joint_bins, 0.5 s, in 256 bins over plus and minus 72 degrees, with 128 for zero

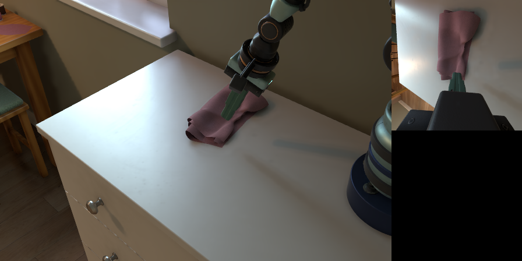R joints 34 11 145 1 90, 288 -194 1014, 33 -22 -92, -76 52 -39, 0. Camera 334 549 1573, 2 -78 -63, -100 1 -5

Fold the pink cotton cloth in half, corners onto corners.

155 127 126 135 128 0
